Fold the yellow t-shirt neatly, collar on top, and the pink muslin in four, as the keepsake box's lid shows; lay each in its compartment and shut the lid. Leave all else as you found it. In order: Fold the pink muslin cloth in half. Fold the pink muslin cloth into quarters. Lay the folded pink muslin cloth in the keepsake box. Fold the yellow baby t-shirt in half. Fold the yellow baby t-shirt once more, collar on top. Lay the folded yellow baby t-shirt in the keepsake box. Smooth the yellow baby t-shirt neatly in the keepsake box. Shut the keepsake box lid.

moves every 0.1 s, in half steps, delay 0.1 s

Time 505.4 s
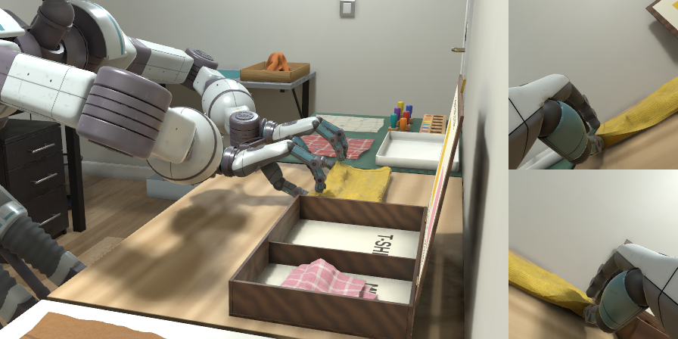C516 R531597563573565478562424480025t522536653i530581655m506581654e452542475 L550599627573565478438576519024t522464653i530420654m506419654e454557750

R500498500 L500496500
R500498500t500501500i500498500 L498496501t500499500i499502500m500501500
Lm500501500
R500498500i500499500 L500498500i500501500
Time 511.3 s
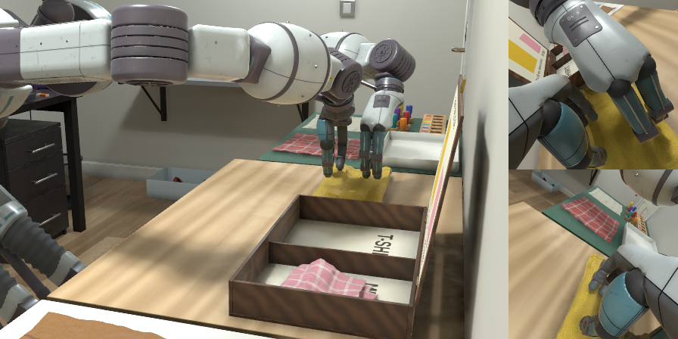C516 R544593590500600500530500596048t521524653i530592655m506592655e461520488 L566594586500600500530500595048t521476653i530408655m506408655e503544692

R501510502
hold
hold
R500500500
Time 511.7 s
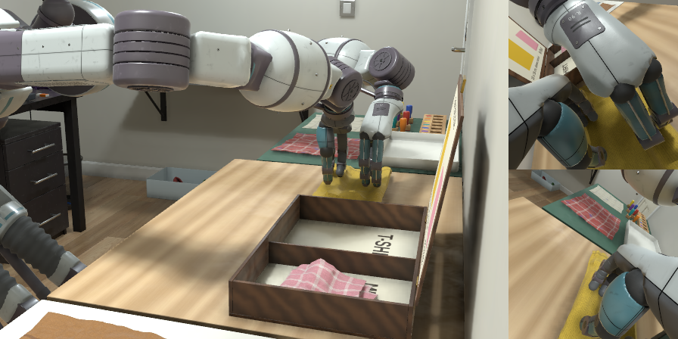C516 R544596591500600500530500595048t521524653i530592655m506592655e461520488 L566597585500600500530500595048t521476653i530408655m506408655e503545691

R500504500 L500504500
R500512500 L500512500
R500518500 L500518500
R503520501 L500520500
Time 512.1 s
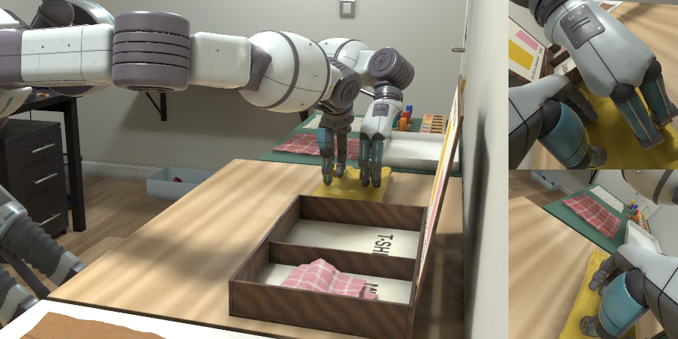C516 R544596591500600500530500595048t521524653i530592655m506592655e461521488 L565598585500600500530500595048t521476653i530408655m506408655e503545691

R503514501 L500514500
L500506500
hold
L500500500
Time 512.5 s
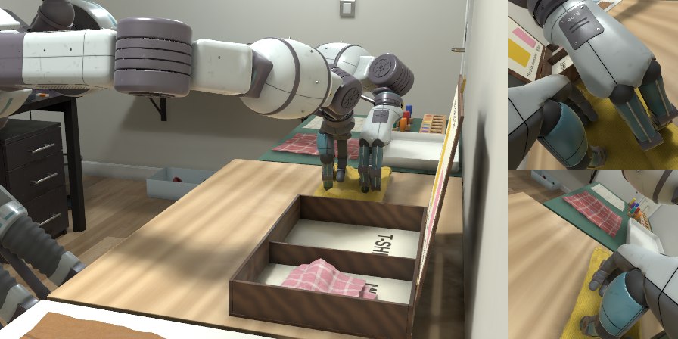C516 R545599591500600500530500595048t521524653i530592655m506592655e461523488 L565601585500600500530500595048t521476653i530408655m506408655e503547691

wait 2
R500502500 L500502500
R500506500 L500504500
R500508500 L500508500
R500510500 L500508500
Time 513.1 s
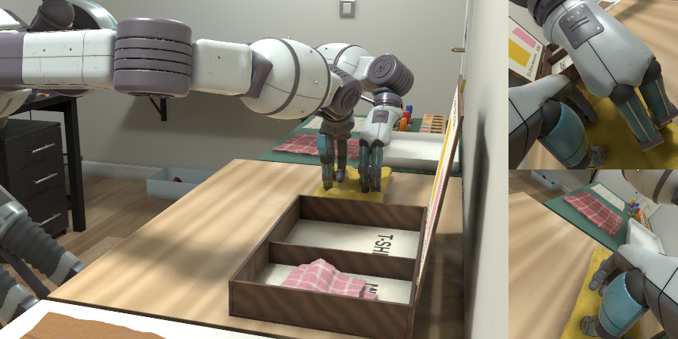C516 R545600591500600500530500595048t521524653i530592655m506592655e461523488 L565601585500600500530500595048t521476653i530408655m506408655e503547691

R500508500 L500508500
R500508500 L500508500
R500508500 L500510500
R500510500 L500510500
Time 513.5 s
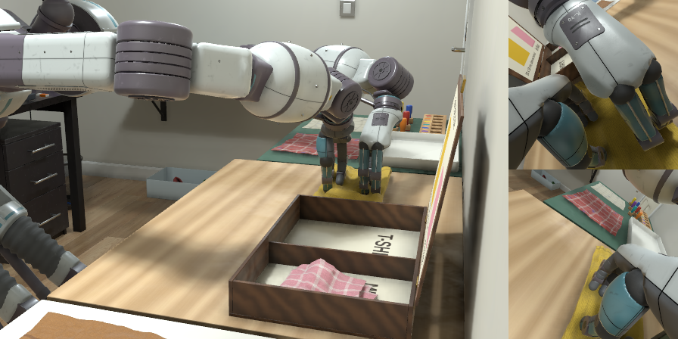C516 R545601591500600500530500595048t521524653i530592655m506592655e461524488 L565603585500600500530500595048t521476653i530408655m506408655e502548691

L500508500
hold
R502510499 L502508499
Rm500501499
Rm500501500
Lt500500501m500499500
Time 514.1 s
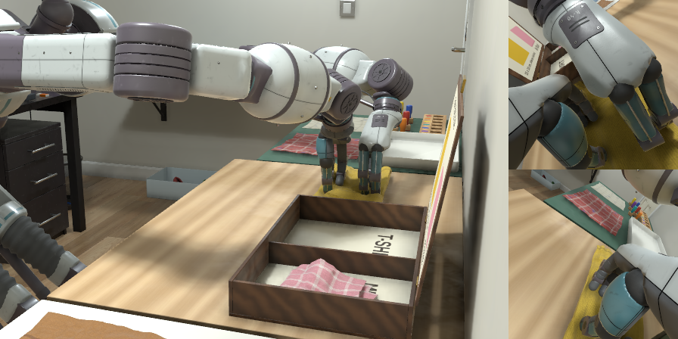C516 R545602591500600500530500595048t521524653i530592654m506592654e461525488 L565603585500600500530500595048t521477653i530408655m506408654e502549691

hold
Rt501500501
Lt500498500
Rt500504500i500497500m500497500 Lt500495499i500503500m500503500
Rt500506500i500496500m500496500 L501510502t500493499i500505500m500504500
R499508498i500496500m500496500 Lm500504500
Rt500505500i500496500m500496500 Lt500496500i500505500m500504500
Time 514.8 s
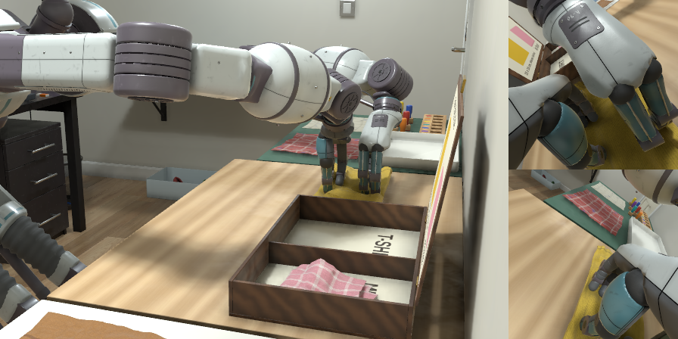C516 R545602591500600500530500595043t521526653i530590654m506589654e461525488 L565603585500600500530500595041t521473653i530411655m506411654e502549691

Rt501505499i500496500m500496500 L503510501501500502500t500497500i500505500m500504500
R502510499t501505499i500496500m500496500 Lt500497500i500505500m500504500
Rt501505500i500496500m500496500 Lt500496500i500505500m500504500
Ri500496500m500496500 Lt500496500i500505500m500504500
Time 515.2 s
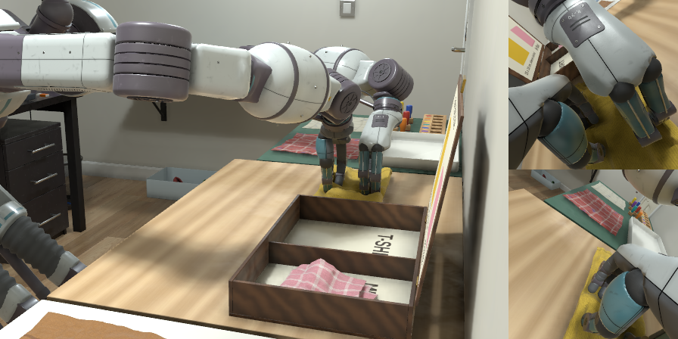C516 R544602591500600500530500595035t521530653i530586654m506586654e461525488 L565603585500600500530500595035t521470653i530415655m506415654e502549691

Rt500503500i500496500m500496500 Lt500496500i500505500m500504500
Rt500505500i500496500m500496500 L502508499t500496500i500506500m500504501
Rt500505500i500496500m500496500 Lt500495500i500506500m500504501
Rt500505500i500496500m500496500 L503510501t500495500i500506500m500505500
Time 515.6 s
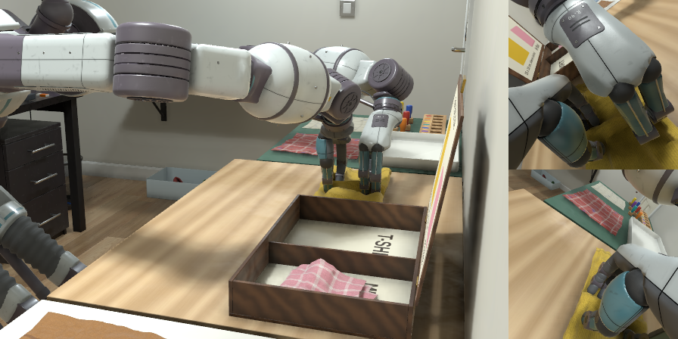C516 R544602591500600500530500595027t521533653i530581654m506581654e461525488 L565603585500600500530500595025t521466653i530421655m506420655e503549691

Rt500505500i500495500m500496500 L501510502t500495500i500506500m500506500
Rt500506499i500495500m500496500 Lt500495500i500507500m500505500
Ri500495500m500496500 Lt500495500i500507500m500505500
Rt501506500i500495500m500496501 L503510501t500494500i500507500m500505500
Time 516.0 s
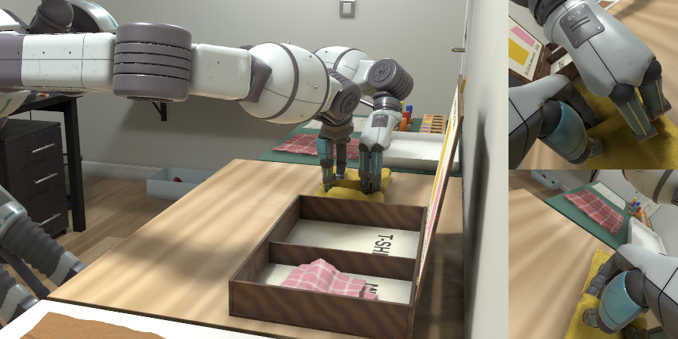C516 R544602591500600500530500595018t521538653i530576655m506576654e461525488 L565603585500600500530500595014t521462654i530427655m506426655e502549691

Ri500495500m500496500 Lt500494500i500508499m500505500
Ri500495500m500495500 Lt500493500i500509499m500506500
Rt500506500i500494500m500495500 Lt500492499i500509498m500506499
Rt500507499i500494499m500495500 Lt501497499i500503499m500506500
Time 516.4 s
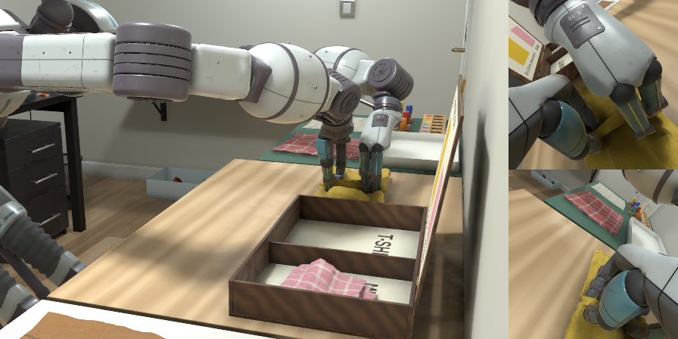C516 R544602591500600500530500595010t521541654i530572655m506572654e461525488 L565603585500600500530500595006t521459654i530433656m506431655e503549691

R502510499t500507499i500493499m500495500 L503510501m500506500
Rt501502499i500493499m500494499 Lt501495499i500502499m500503499
Ri500499499m500494499 Lt502480494i499514495m500504496
Rt501504499i500498499m500499499 Lt504466487i498522490m501508494
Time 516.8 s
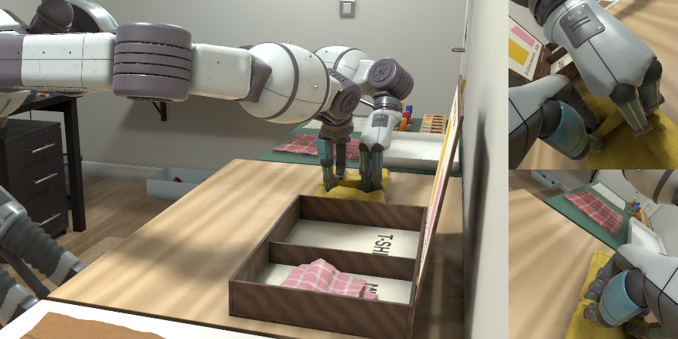C516 R544602591500600500530500595005t521542654i530567655m506567655e461525488 L565603585500600500530500595003t521458654i530434655m506436655e503549691

Rt502520494i499489495m501495497 Lt505458481i498529487m501512493
Rt504533488i499480492m501491495
R500508500t505542481i499474488m501487493 Li495525488
Li497526487
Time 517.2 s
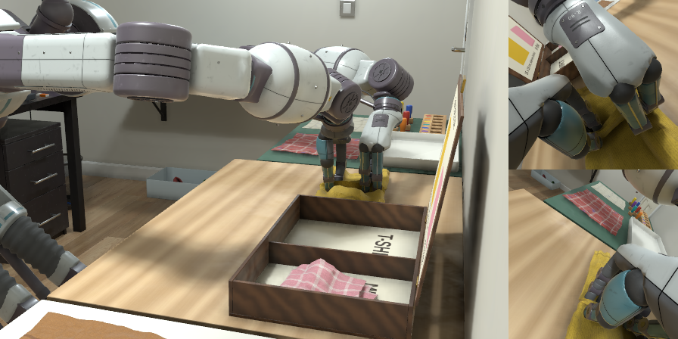C516 R544602591500600500530500595002t521544654i530566655m506567654e461525488 L565603585500600500530500595000t520456654i530437655m505436654e503549691

R500510500 Lt507459482i498527487m502512494
hold
Ri500474488 L502510499
Lt506458481m501513493
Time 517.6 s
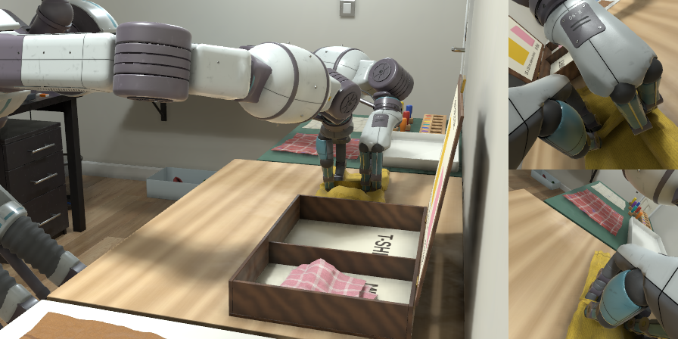C516 R544602591500600500530500595001t521545653i529566655m506566654e461525488 L565603585500600500530500595000t520456654i531437655m507435654e503549691

hold
hold
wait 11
R502504499 L500502500
R502496499 L500496500
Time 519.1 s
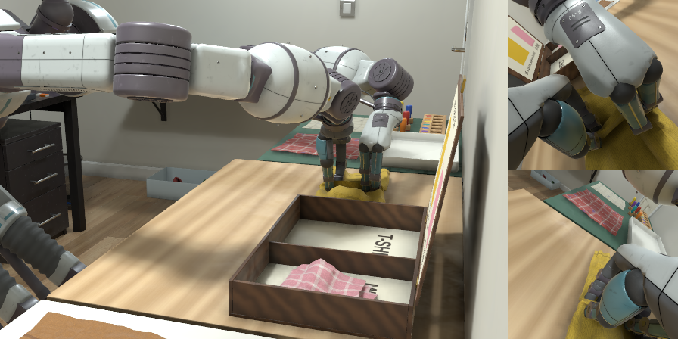C516 R544602591500600500530500595001t521544654i529566655m506566654e461525488 L565603585500600500530500595000t520456654i531437655m508435654e503549691

R502486499 L503486501
R500476500 L503476501
R498468501 L500468500
R498466501 L497466499
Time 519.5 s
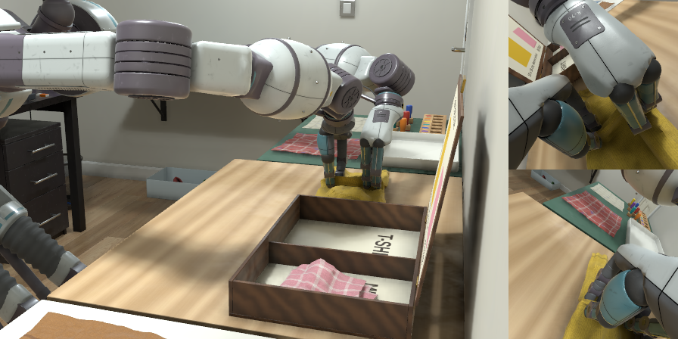C516 R545597591500600500530500595001t521545653i529566655m506566654e461523488 L566599585499600500530500595000t520456654i531437655m508435654e503547691

R500466500e498476501 L500464500
R500468500 L502466499
R500466500 L502466499e502480499
R500466500 L500466500e501476502
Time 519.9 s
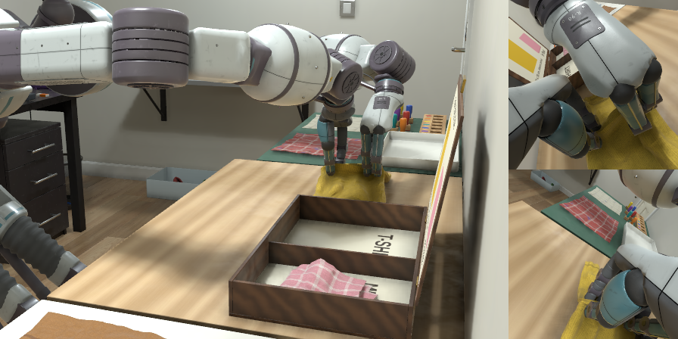C516 R545591591500600500530500595001t521545653i529566655m506566654e461519488 L566592585500600500530500595000t520456654i531437655m508435654e503545691

R500466500 L500464500e502480499
R500466500 L500466500
R500466500 L500468500
R502466499 L500466500
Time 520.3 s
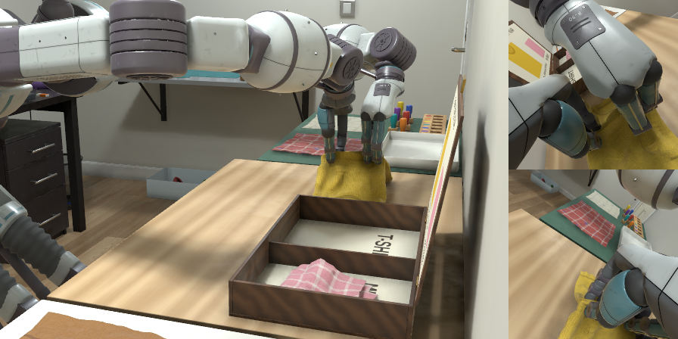C516 R544583591500600500530500595001t521545653i529566655m506566654e460515488 L566584585500600500530500595000t520456654i531437655m508435654e503540691

R500466500 L500464500
R500466500e500478504 L500466500
R500466500m501487494 L500466500
R500464500 L500466500
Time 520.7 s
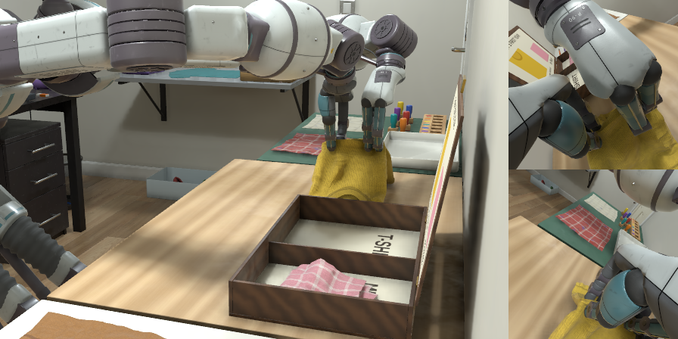C516 R545577591500600500530500595001t521545653i529566655m506566654e459513488 L566578585500600500530500595000t520456654i531437655m508435654e504538691

R499466498 L500466500e501482497
R501466497i499474487 L499466498e501478497
R501466497m501487493 L499464496
R499466498 L499466496
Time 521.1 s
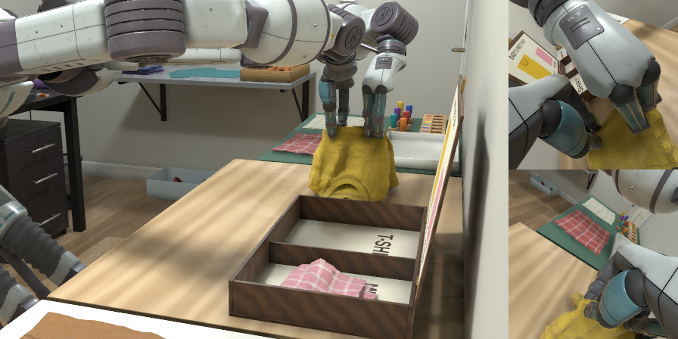C516 R545568591500600500530500595001t521544654i530566655m506566655e459508488 L565570585500600500530500595000t520456654i531437655m508435654e504534690

R499466498 L499466498
R499466498e497478503 L499466498
R499466498 L499466496
R499464496 L499466496
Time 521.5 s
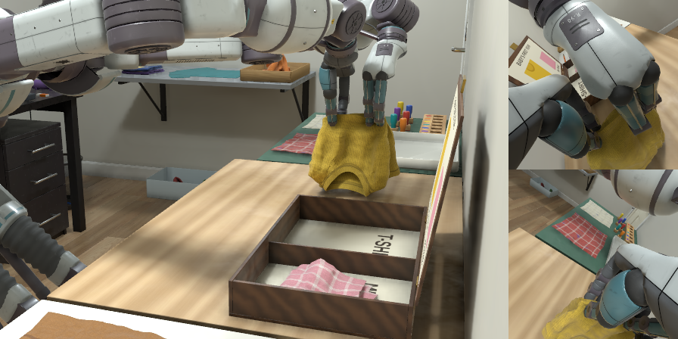C516 R544561590500600500530500595001t521544654i530566655m507566655e458504488 L565562584500600500530500595000t520456654i531437655m508435654e504530689

R499466496 L499466496
R500466496 L500466496
R499470496 L500468496
R499472496e497482503 L499472498
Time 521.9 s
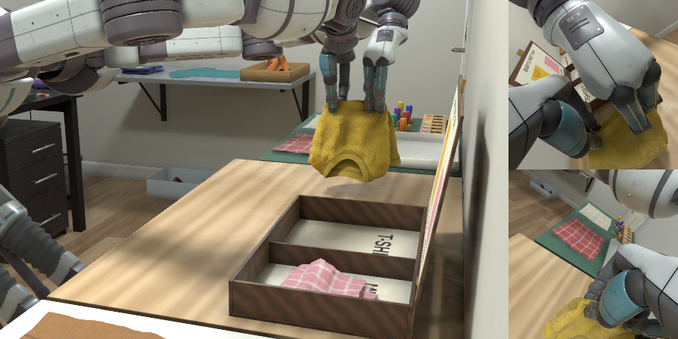C516 R544554589500600500530500595001t521544654i530566655m507566655e457502488 L565555583500600500530500595000t520456654i531437655m508435654e505528687

R499476498 L499476498e502484495
R500482500 L499484498e498484501
L499490498
hold
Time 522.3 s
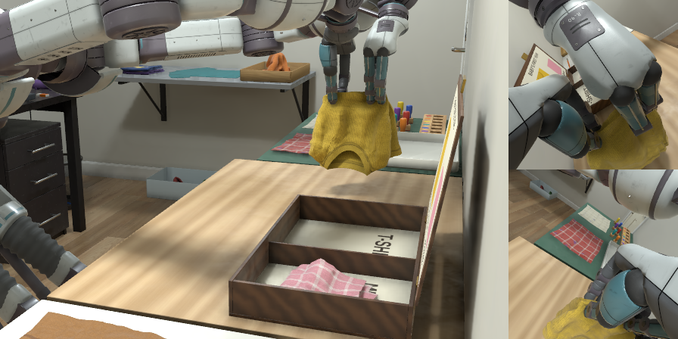C516 R544550589500600500530500595001t521544654i530566655m507566655e456500488 L565552583500600500530500595000t520456654i531437655m508435654e505525687

hold
R500500500
hold
L500498500
hold
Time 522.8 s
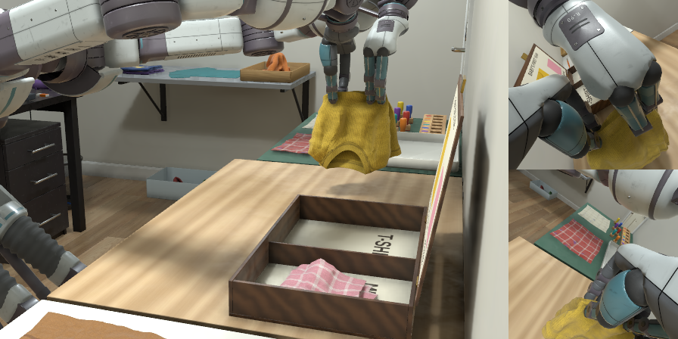C516 R544550589500600500530500595001t521544654i530566655m507566655e456500488 L565552583500600500530500595000t520456654i531437655m508435654e505525686

hold
hold
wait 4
R497496492498496501500 L499496496500498500500
R497490486498494501500 L497490491498496501500
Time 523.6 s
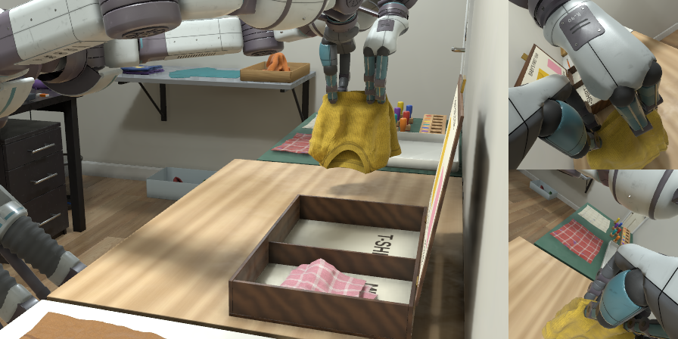C516 R544550589500600499529501596001t521544654i530566655m507566655e456500488 L565551583500600500529500596000t520456654i531437655m508435654e505525686

R495482481498492501500 L495484487497494499500
R491480476498492501500 L494480483497490499500
R490476472498490501500 L492476479498488501500
R490476467498488501500 L492476477498488501500
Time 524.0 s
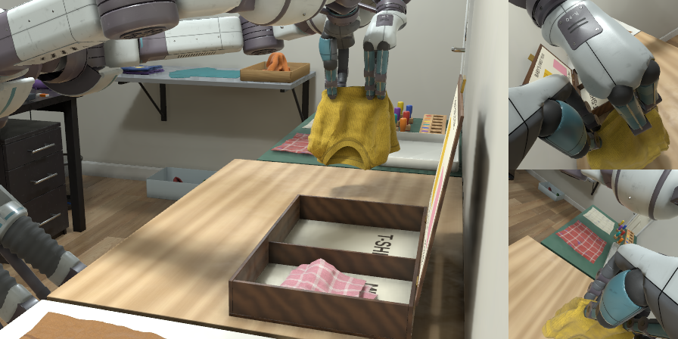C516 R542546584500600498523502597001t521544654i530566655m507566655e455500486 L564547579499600499523501597000t520455654i531437655m508435654e505523686

R490478467498488501500e493492492 L493478475497488499500
R491482465498488501500 L494482477496488500500
R489484466496486501500 L492484477496488501500
R491488465496486501500 L491488476496488500500
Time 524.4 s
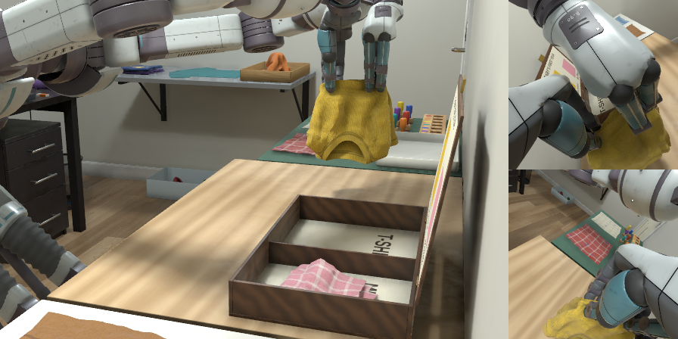C516 R541542577500600497515503599001t521544654i530566655m507566654e453499484 L562544575500600497515503599000t520455654i531437655m508435654e505522686

R489492466496484501500 L490492474496486500500
R491494463496484500500e493496492 L493494475496482500500e496492508
R491494463494482500500 L493492475494482500500e494488513
R490492461494482500500 L491492476493482498500e497494510
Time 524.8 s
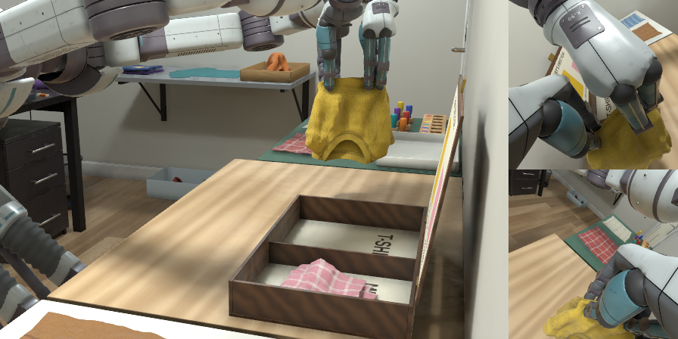C516 R539541570501600494504506600001t522544654i530566655m507566654e452500482 L561542569500600494504506600000t520455654i531437655m508435654e505521687

R492494460494482500500 L491494476495482498500e498498507
R494494460496482500500 L493496475495482498500e496494508
R494496460496482500500 L492496473495482498500
R493492458494482500500 L492494473494482500500
